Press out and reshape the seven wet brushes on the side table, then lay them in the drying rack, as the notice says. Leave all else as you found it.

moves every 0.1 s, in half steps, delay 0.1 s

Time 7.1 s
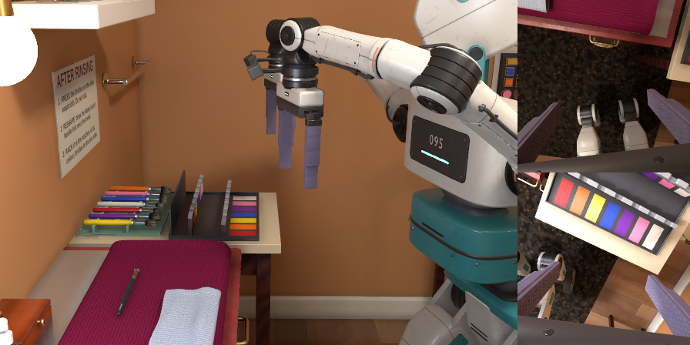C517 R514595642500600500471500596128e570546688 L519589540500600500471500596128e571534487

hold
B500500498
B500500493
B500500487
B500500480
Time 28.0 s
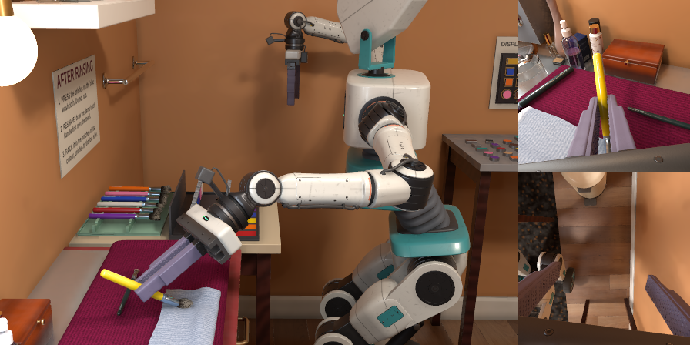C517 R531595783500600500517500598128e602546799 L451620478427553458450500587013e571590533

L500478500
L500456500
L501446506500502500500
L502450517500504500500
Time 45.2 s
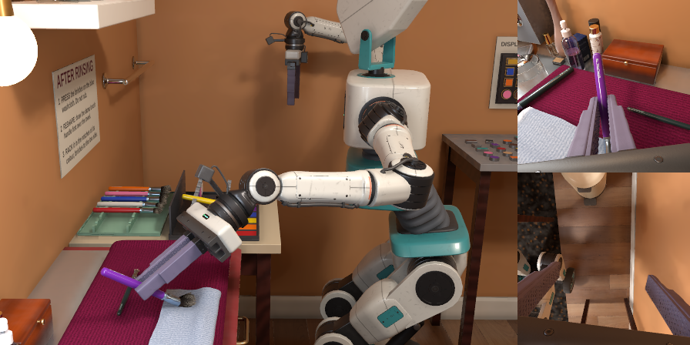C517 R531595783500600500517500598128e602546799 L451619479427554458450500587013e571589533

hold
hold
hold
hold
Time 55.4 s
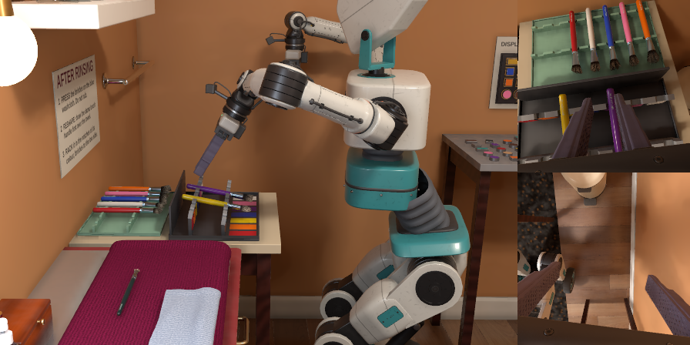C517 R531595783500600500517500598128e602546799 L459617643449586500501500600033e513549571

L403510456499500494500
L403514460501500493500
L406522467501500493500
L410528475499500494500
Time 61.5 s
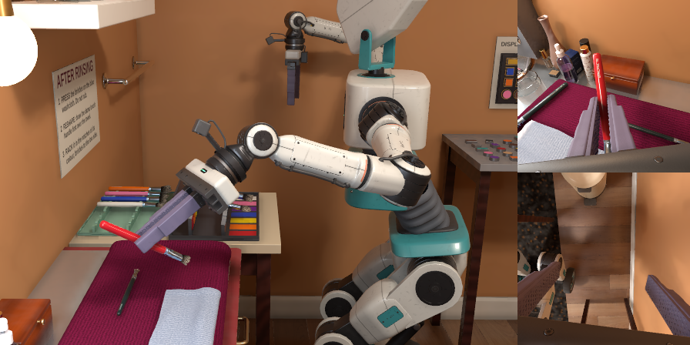C517 R531595783500600500517500598128e602546799 L451602485427555460452500588013e569588533

L505546478
L501554493e510514502
L497548499
L495538498501500502500
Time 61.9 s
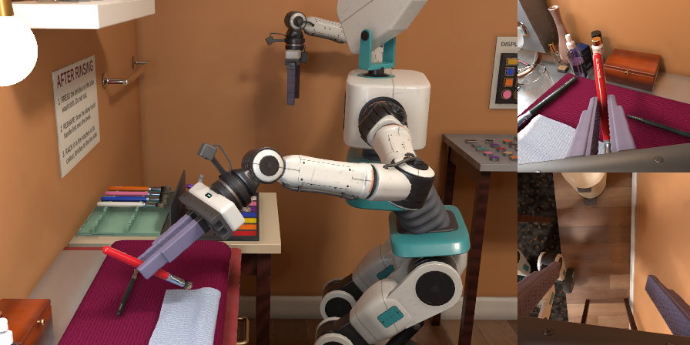C517 R531595783500600500517500598128e602546799 L453612479427554458450500587013e571590533

L495534498
L495528498
L497514499
hold
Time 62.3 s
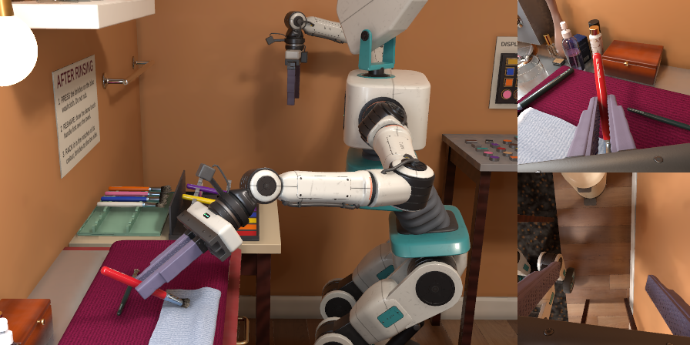C517 R531595783500600500517500598128e602546799 L451619478426553458450500587013e571590533

hold
hold
hold
hold
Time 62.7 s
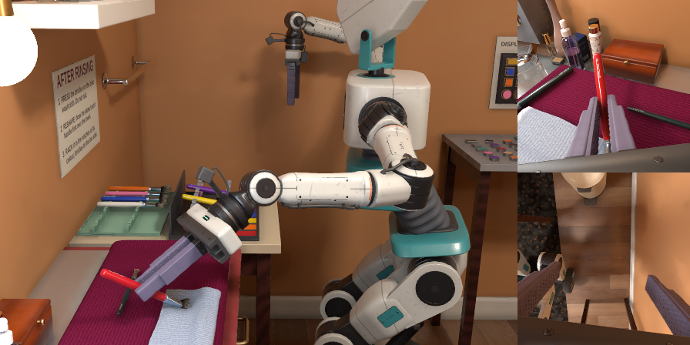C517 R531595783500600500517500598128e602546799 L451620478426553458450500587013e571590533

hold
hold
hold
hold
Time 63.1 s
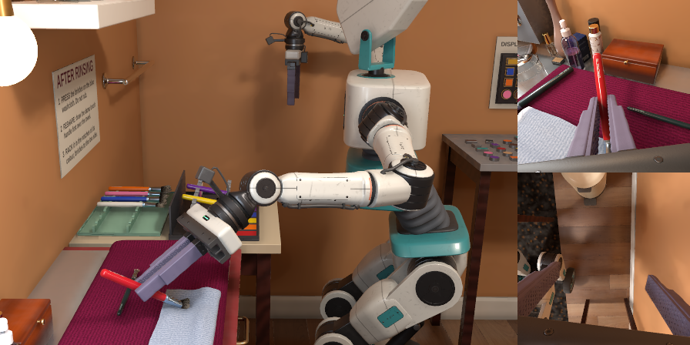C517 R531595783500600500517500598128e602546799 L451620478427553458450500587013e571590533

hold
hold
hold
hold
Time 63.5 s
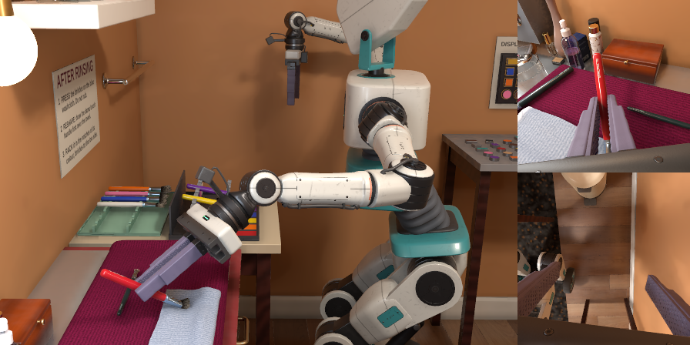C517 R531595783500600500517500598128e602546799 L451620478427553458450500587013e571590533

hold
hold
hold
hold
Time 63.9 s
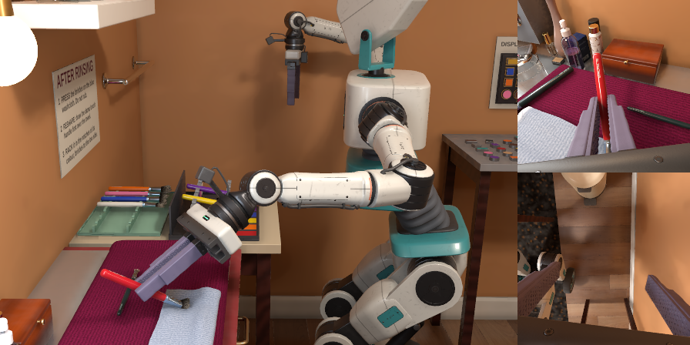C517 R531595783500600500517500598128e602546799 L451620478427553458450500587013e571590533

hold
hold
hold
hold
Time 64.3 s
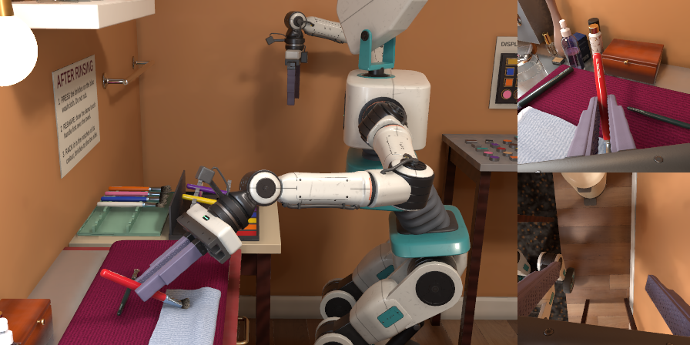C517 R531595783500600500517500598128e602546799 L451620478427553458450500587013e571590533

hold
hold
hold
hold
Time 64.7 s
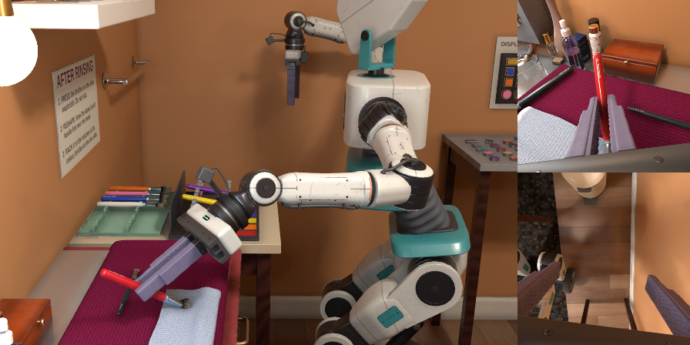C517 R531595783500600500517500598128e602546799 L451620478427553458450500587013e571590533

hold
hold
hold
hold
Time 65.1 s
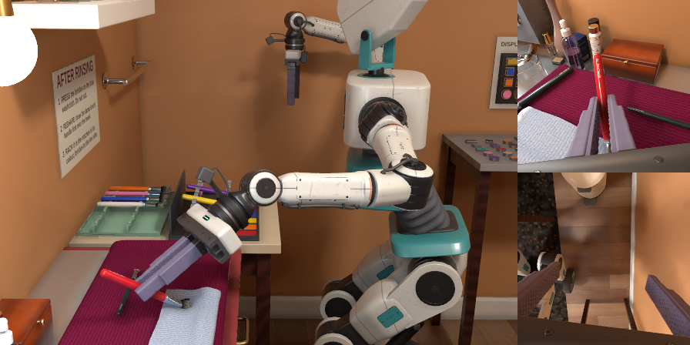C517 R531595783500600500517500598128e602546799 L451620478427553458450500587013e571590533

hold
hold
hold
hold
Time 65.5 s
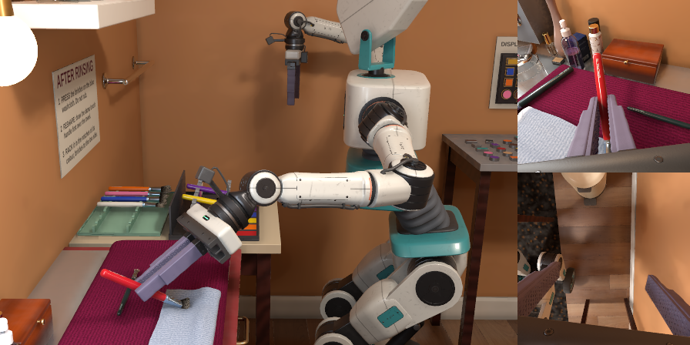C517 R531595783500600500517500598128e602546799 L451620478427553458450500587013e571590533

hold
hold
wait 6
L500478500
L500456500
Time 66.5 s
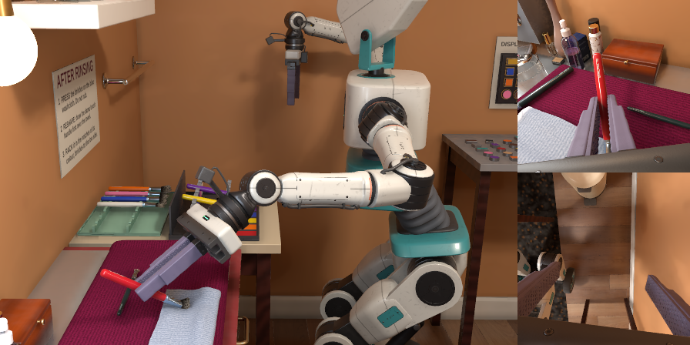C517 R531595783500600500517500598128e602546799 L451620478427553458450500587013e571590533

L501448506
L502450517500504500500e498504501
L505468542500510500500e512516503
L511490568500516500500e529524504
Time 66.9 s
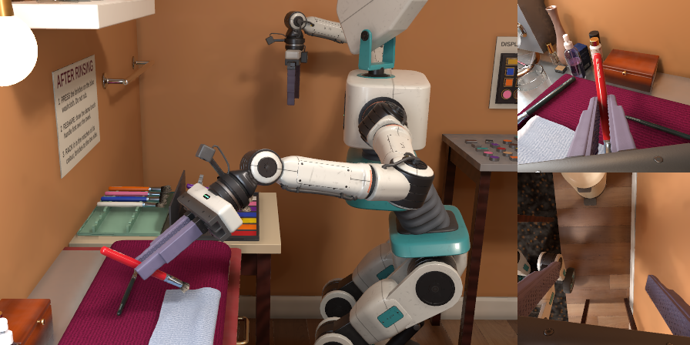C517 R531595783500600500517500598128e602546799 L451611480426554459451500587013e570589533

L515502591500522500500e540528505
L517506605500524500500e541530507
L518508611500526500500e537528509
L516508612502528499500e533522508
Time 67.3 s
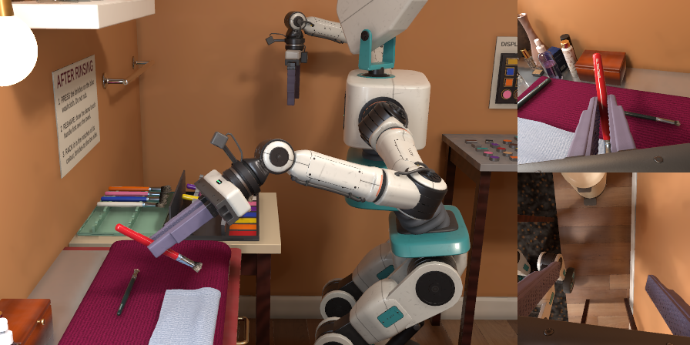C517 R531595783500600500517500598128e602546799 L455608499421553470465500594013e578595534

L517508614502528499500e531522509
L519508613502526499500e529518508
L518508607502526499500e526512507
L515510599500524500500e523510507
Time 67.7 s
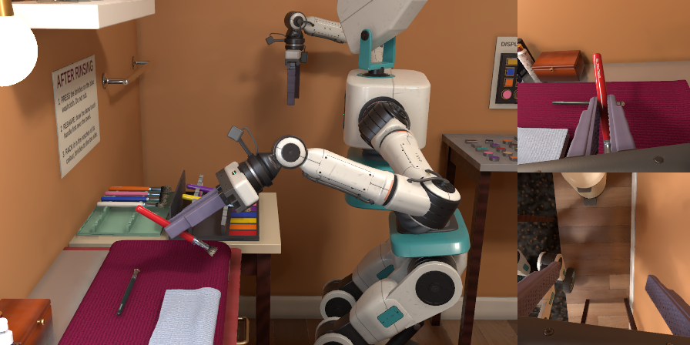C517 R531595783500600500517500598128e602546799 L458610521417553484481500598013e585600536

L508518581500520500500e513508505
L500528560502514499500e504506503
L486542536502508499500e499494498
L476550514e496474491
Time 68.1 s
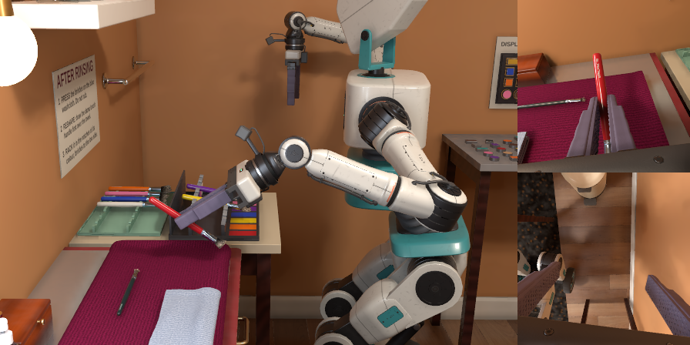C517 R531595783500600500517500598128e602546799 L460614542416554498498500600013e588602537

L465540501500502500500e482464486
L456524501e468460484
L446510499
L438504501
